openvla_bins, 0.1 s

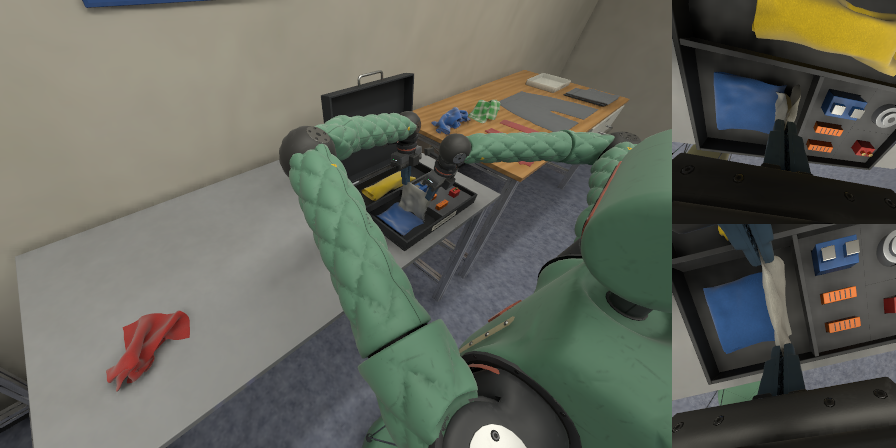R 329 -98 1047, -10 59 80, 77 -47 43, 3. L 258 -161 1107, 12 78 61, 77 -46 43, 2. Base. Camera 772, 4 -72 -69

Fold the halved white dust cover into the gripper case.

125 133 128 130 130 126 0 124 133 128 131 131 125 0 128 128 128
